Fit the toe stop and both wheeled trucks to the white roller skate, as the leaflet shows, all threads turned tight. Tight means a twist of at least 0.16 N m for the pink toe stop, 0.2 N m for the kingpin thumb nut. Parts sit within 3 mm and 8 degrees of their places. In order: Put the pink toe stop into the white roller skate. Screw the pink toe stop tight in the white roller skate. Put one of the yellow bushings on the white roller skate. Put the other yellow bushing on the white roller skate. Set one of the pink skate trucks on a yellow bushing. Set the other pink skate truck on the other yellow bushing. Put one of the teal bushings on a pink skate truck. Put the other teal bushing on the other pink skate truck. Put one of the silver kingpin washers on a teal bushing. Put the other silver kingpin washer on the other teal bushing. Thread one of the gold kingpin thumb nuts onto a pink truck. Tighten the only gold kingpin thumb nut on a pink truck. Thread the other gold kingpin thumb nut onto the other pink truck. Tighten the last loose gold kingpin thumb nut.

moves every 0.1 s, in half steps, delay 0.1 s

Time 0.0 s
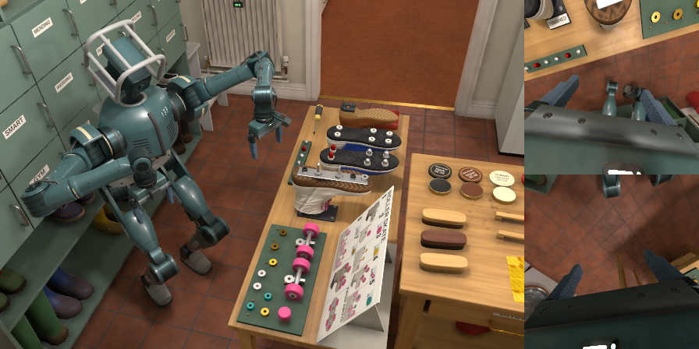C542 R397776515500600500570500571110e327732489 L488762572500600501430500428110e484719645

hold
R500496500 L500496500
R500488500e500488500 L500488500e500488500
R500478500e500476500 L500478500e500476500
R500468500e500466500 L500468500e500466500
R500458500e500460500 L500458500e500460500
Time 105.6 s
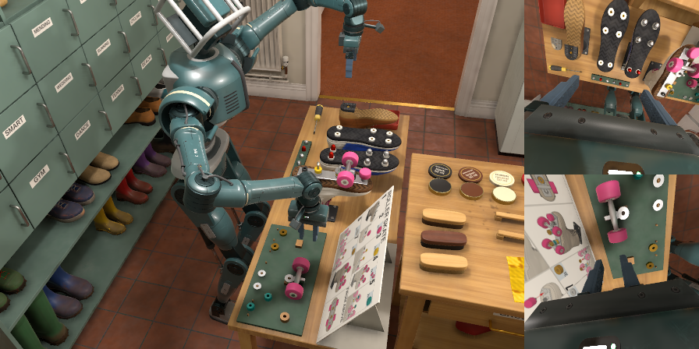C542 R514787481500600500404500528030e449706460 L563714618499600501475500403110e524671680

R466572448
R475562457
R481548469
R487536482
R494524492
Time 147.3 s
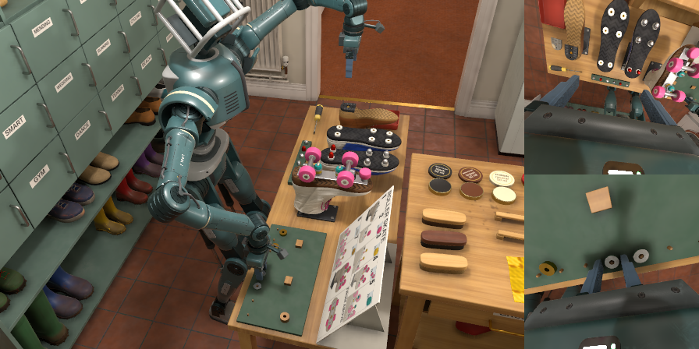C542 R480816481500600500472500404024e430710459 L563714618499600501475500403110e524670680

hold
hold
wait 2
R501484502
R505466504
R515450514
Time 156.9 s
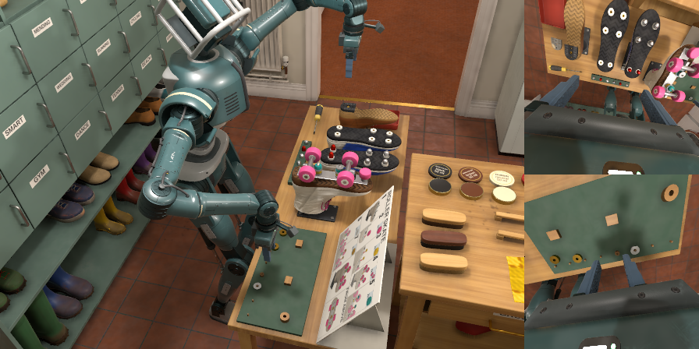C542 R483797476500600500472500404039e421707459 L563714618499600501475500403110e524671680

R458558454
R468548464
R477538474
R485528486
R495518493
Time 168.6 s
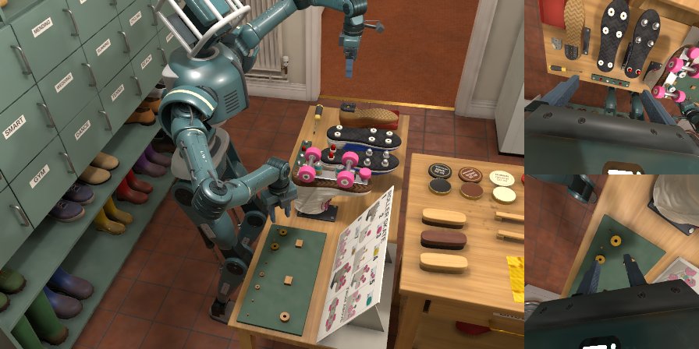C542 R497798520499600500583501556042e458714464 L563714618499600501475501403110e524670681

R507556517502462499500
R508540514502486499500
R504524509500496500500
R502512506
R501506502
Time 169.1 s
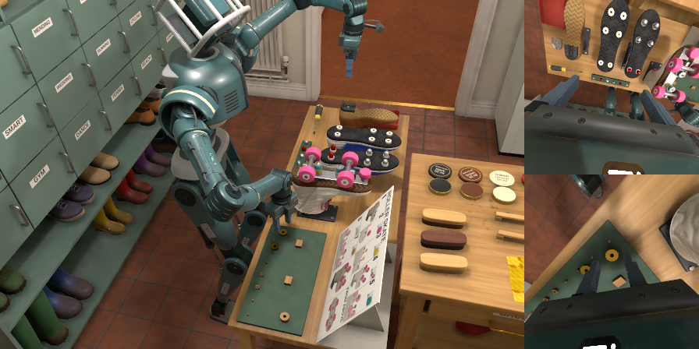C542 R498809523499600500571500570042e463720467 L563714618499600501475500403110e524670681

hold
hold
hold
R502508499
R502518499
R500526500e509508506
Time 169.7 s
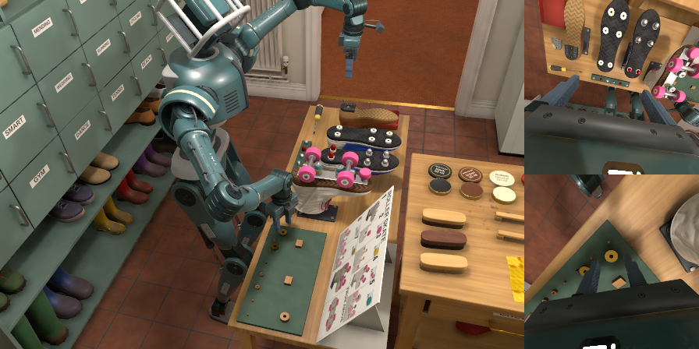C542 R499811523500600500571500570042e464721467 L563714618499600501475500403110e524670681

R500528500499500498500e509508506
R502524499
R499520498
R500512500
R500506500
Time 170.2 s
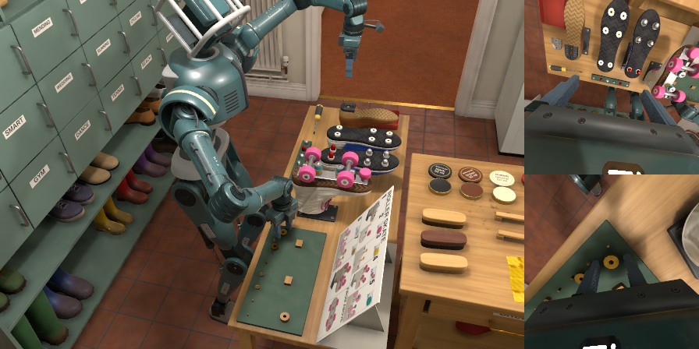C542 R499816523500600500571500570042e465723469 L563714618499600501475500403110e524670680

R500502500
hold
R500500500500500500460
R500500500500500500460
R500500500500500500463
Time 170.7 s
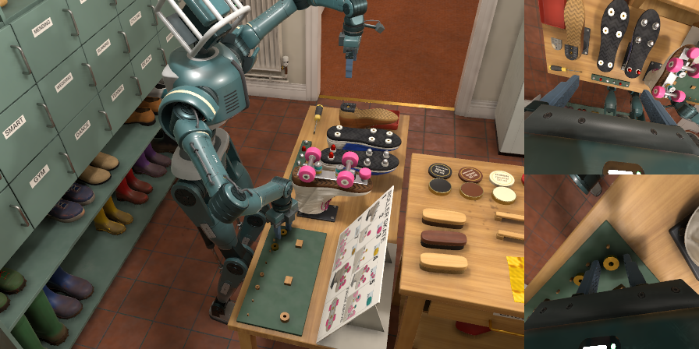C542 R499817523500600500571500570028e465723469 L563714618499600501475500403110e524670680

hold
hold
hold
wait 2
R500484500
R499464498
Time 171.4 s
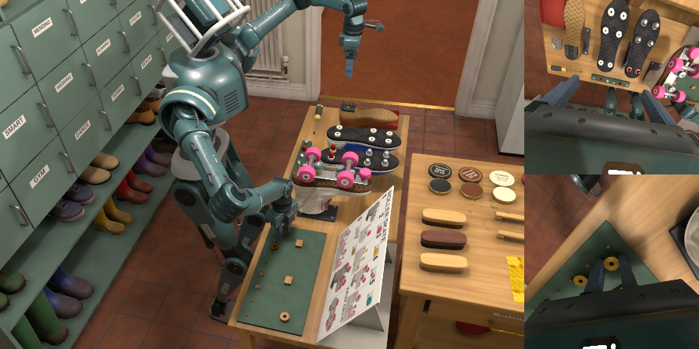C542 R499816523500600500571500570025e465723468 L563714618499600501475500403110e524670680

R496442491501492502500
R492426481501482502500
R490410475500472500500
R491400472500466500500
R497396478500462500500
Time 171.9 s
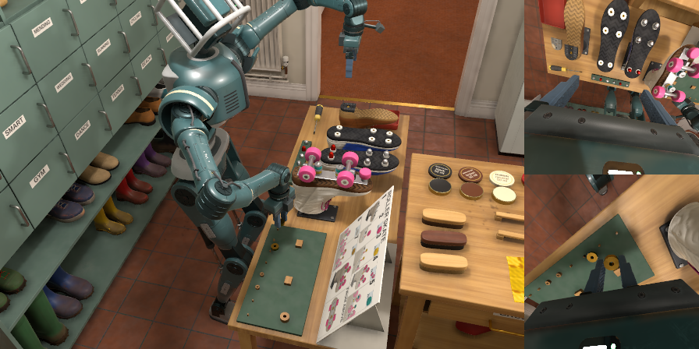C542 R497794518500600500556500583025e455711462 L563714618499600501475500403110e524670680

R505392487498462501500
R517394496498464501500e494452495
R529398507498464501500e515452504
R545404520500462500500
R559414529501462502500
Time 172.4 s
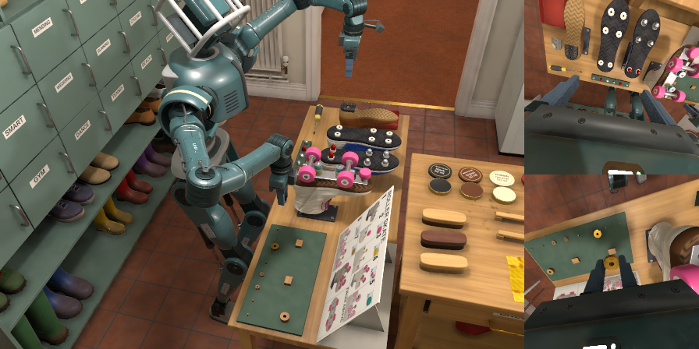C542 R504763519500600500520500598025e455698462 L563714618499600501475501403110e524670680

R572432540501464502500
R580446549500464500500
R586460552499464498500
R589474555499462498500
R592488558500462500500e582492562
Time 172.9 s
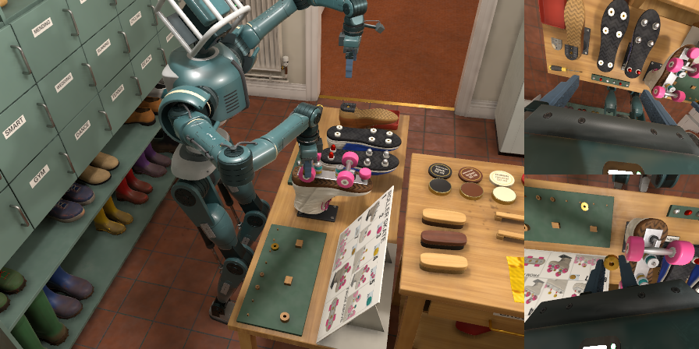C542 R527751533499600500484500599025e478692474 L563714618499600501475501403110e524670680

R591500556502464499500e577498568
R582512550500468497500e564504563
R570520541500474497500
R552524529500484497500
R535526519500494500500
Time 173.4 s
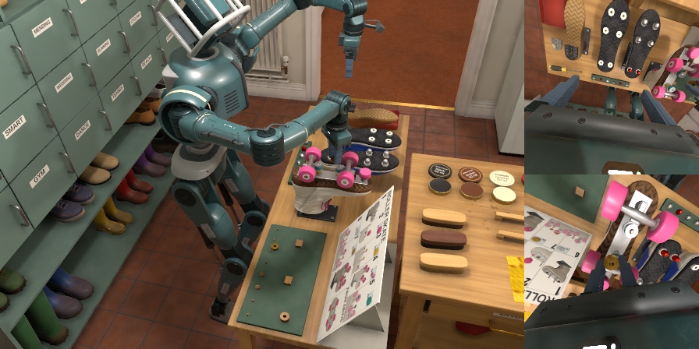C542 R546755545500600500461500592025e494693490 L563714618499600501475501403110e524670680

R519522509
R507514503
hold
R500502500
hold
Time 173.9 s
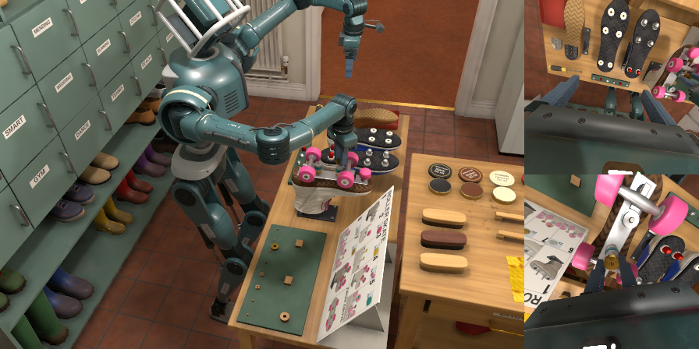C542 R548757546500600500461500592025e496695492 L563714618499600501475500403110e524670680

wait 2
R499502498
R497504500
R498506501
R500508500
R500510500
R500508500
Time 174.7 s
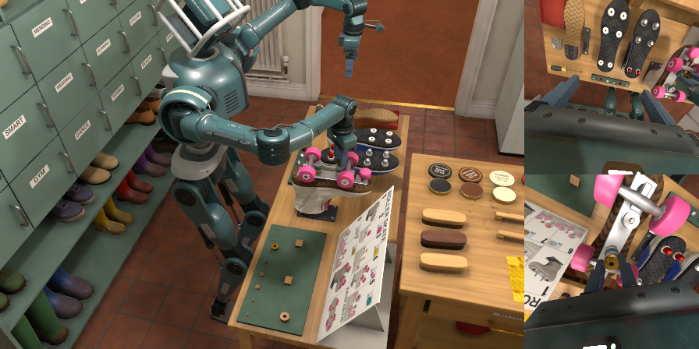C542 R548759545499600500461500592025e496696492 L563714618499600501475500403110e524670681

R500506500
R500504500
R500502500
R500502500
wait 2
R500502500499508498500
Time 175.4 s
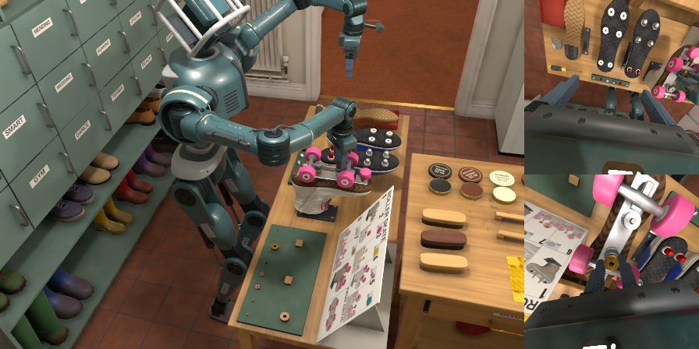C542 R548760546499600500461500592025e496697492 L563714618499600501475500403110e524670681

R500502500499522498500
R500502500500546500500
R500502500500572500500
R500504500500586500500
R500502500500590500500
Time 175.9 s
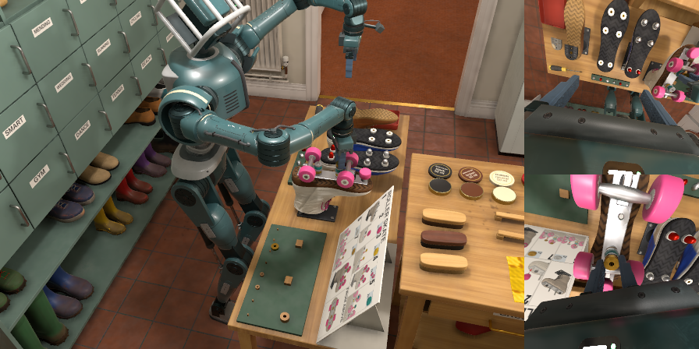C542 R548760546500600500511500599025e496697492 L563714618499600501475500403110e524670681

R500502500500592500500
R500502500500592500500
R500504500500592500500
R500502500500592500500
R500502500500592500500
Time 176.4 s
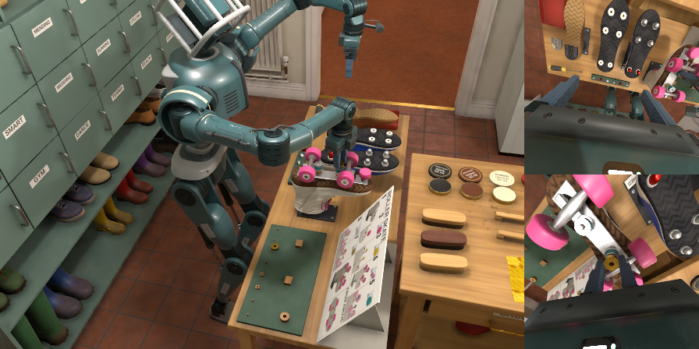C542 R548760546500600500578500562025e496696492 L563714618499600501475500403110e524670681

R500502500500592500500
R500504500500592500500
R500504500500592500500
R500504500500592500500
R500504500500592500500
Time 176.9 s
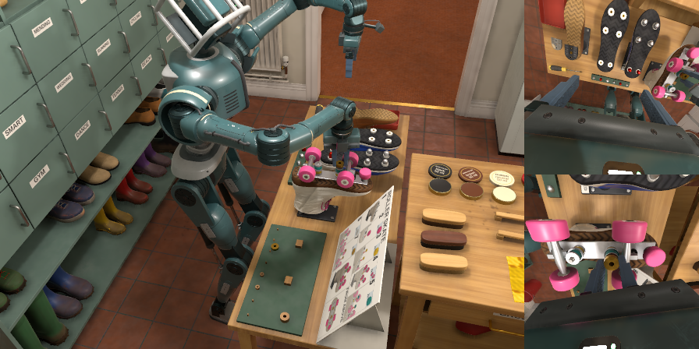C542 R548760546500600500596500470025e496696492 L563714618499600501475500403110e524670681

R500502500500590500500
R500502500500592500500
R500504500500592500500
R500504500500592500500
R500504500500592500500
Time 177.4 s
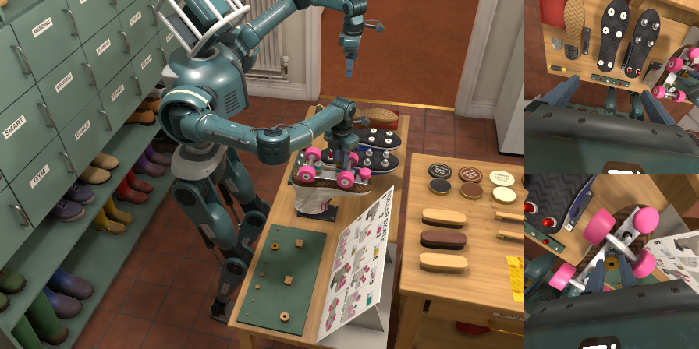C542 R548760546500600500547500412025e496696492 L563714618499600501475500403110e524670681

R500502500500592500500
R500502500500592500500
R500504500500592500500
R500504500500592500500
R500504500500592500500
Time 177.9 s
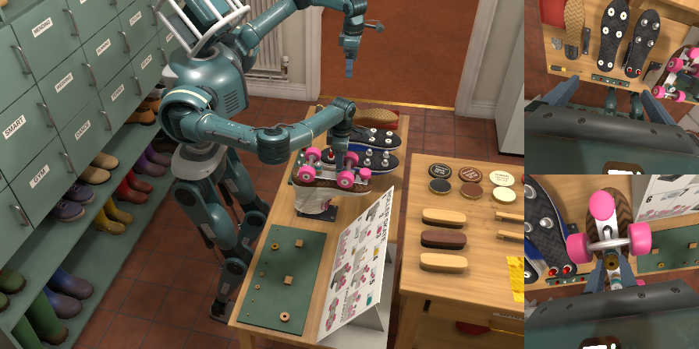C542 R548760546500600500454500411025e496695492 L563714618499600501475500403110e524670681

R500504500500590500500
R500502500500592500500
R500502500500592500500
R500502500500592500505
R500502500500592500500
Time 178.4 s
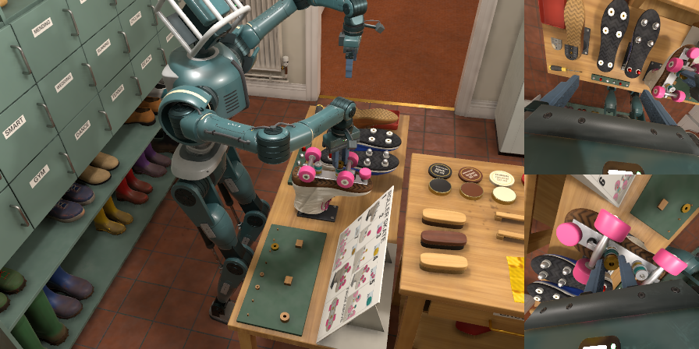C542 R548760546500600500402500479025e496695493 L563714618499600501475500403110e524670681

R500502500500590500500
R500502500500576500500
R500502500500554500500
R500502500500532500500
hold
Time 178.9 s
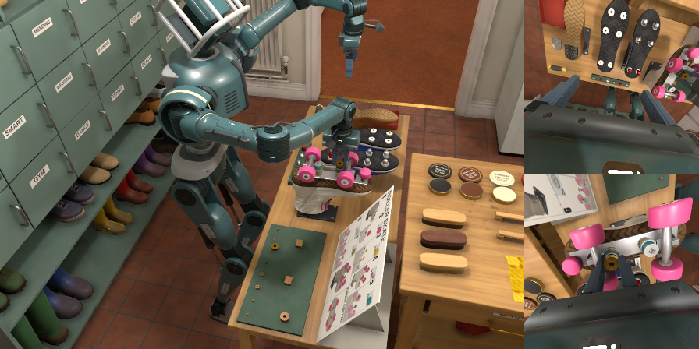C542 R548760546500600500407500537025e496694493 L563714618499600501475500403110e524670681

R500502500500502500500
hold
R500500500500500500510
R500500500500490500508
R500500500500474500500
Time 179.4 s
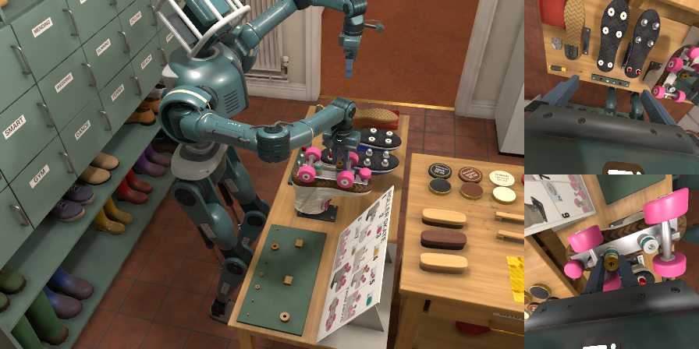C542 R548761546500600500407500537033e496694493 L563714618499600501475500403110e524670681

R500498500500446500500
R500498500500418500500
R500500500500400500500
R500500500500396500500
R500500500500394500500
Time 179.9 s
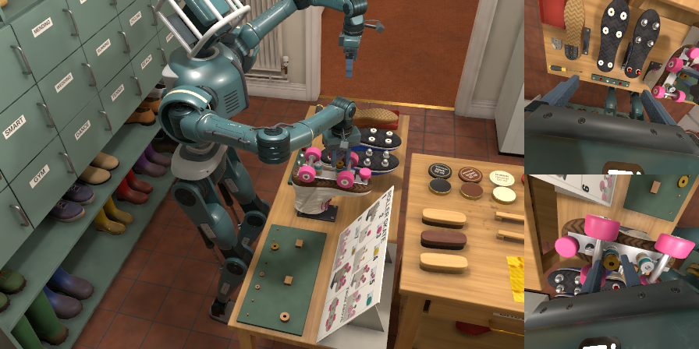C542 R548760546500600500407500462033e496696492 L563714618499600501475500403110e524670681

R500500500500394500500
R500500500500394500500
R500500500500396500500
R500500500500396500500
R500500500500396500500e500500500
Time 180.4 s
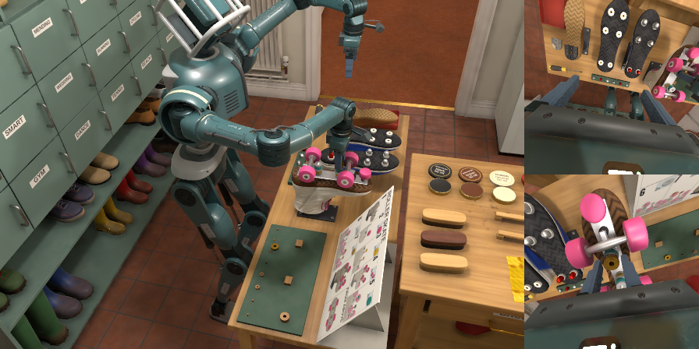C542 R548760546500600500482500402033e496697492 L563714618499600501475500403110e524670681

R500500500500394500500
R500500500500394500500
R500500500500396500500
R500500500500396500500
R500500500500394500500
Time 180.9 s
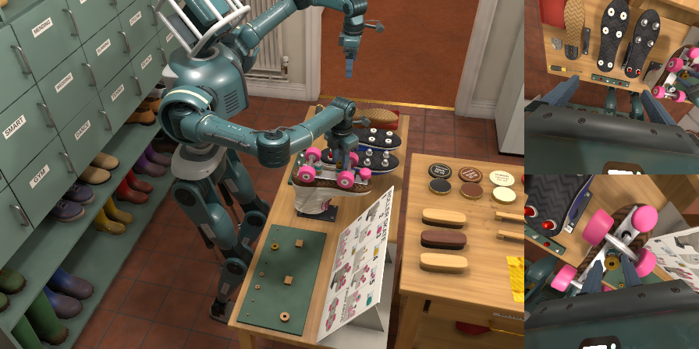C542 R548760546500600500573500432033e496698492 L563714618499600501475500403110e524670681

R500500500500394500500
R500500500500396500500e500498500
R500500500500396500500
R500500500500394500500
R500500500500394500500
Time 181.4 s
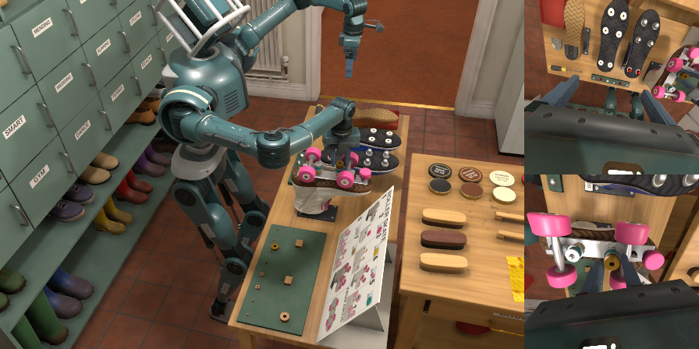C542 R548760546500600500594500535033e496698492 L563714618499600501475501403110e524670681

R500500500500394500500
R500500500500396500500
R500500500500396500500
R500502500500394500500
R500502500498394501500
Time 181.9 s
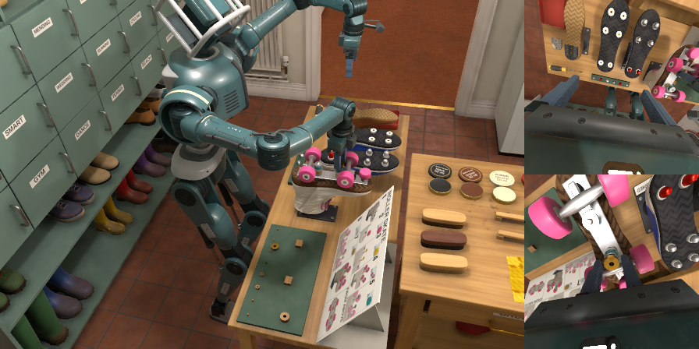C542 R548760546500600500520500598033e496700492 L563714618499600501475500403110e524670681

R500500500498396501488e503496505
R501498502500414500500
R500500500500442500500
R500500500500478500500
R500500500500512500500
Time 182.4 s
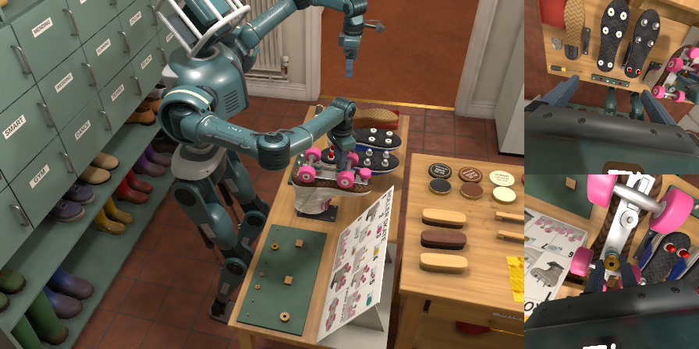C542 R548760546500600500468500595026e496699492 L563714618499600501475500403110e524670681

R500500500500550500494
R500500500500582500500
R500500500500600500500
R500500500500604500500
R500500500500606500500e501494502
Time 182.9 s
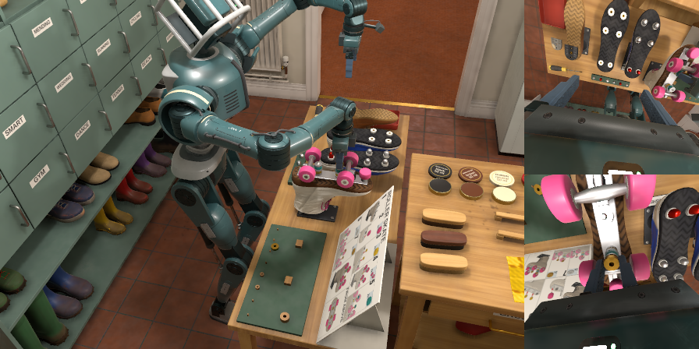C542 R548760546500600500539500592026e496700492 L563714618499600501475500403110e524670681

R500500500500606500500
R500500500500606500500
R500500500500606500500
R500500500500604500500
R500500500500604500500
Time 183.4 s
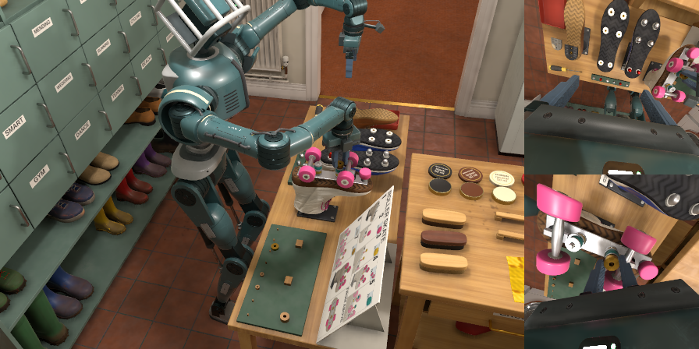C542 R548760546500600500600500506026e496699492 L563714618499600501475500403110e524670681

R500500500500606500500e501494502
R500500500500606500500
R500500500500606500500
R500500500500604500500
R500500500500606500500
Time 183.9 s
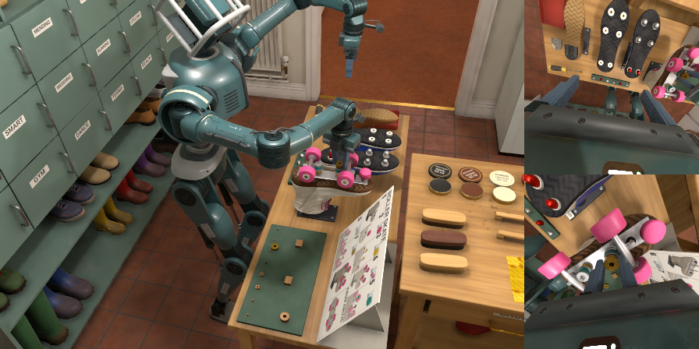C542 R548761546500600500559500419026e496698492 L563714618499600501475500403110e524670681

R500500500500606500500e502492503
R500500500500606500500
R500500500500606500500
R500500500500604500500
R500500500500604500500
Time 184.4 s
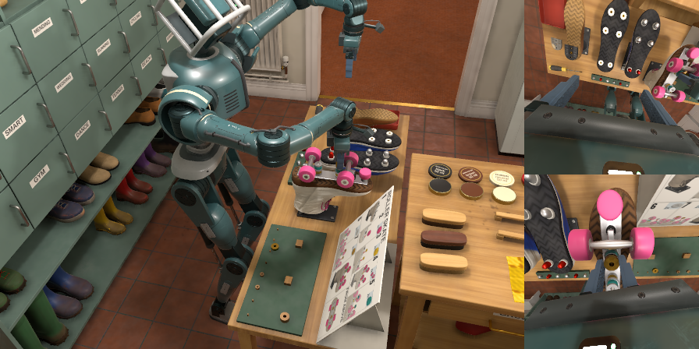C542 R548761546500600500463500407026e496697492 L563714618499600501475500403110e524670681

R500500500500606500500
R500500500500606500500e502492503
R500500500500604500500
R500500500500606500500
R500500500500606500500
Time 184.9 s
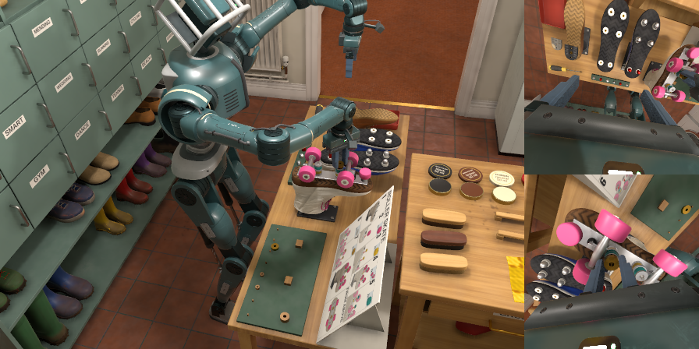C542 R548761545500600500402500482026e496696492 L563714618499600501475501403110e524670681

R500500500500604500500
R500500500500586500500
R500500500500560500500e498490501
R500500500500532500500
R500500500500512500500
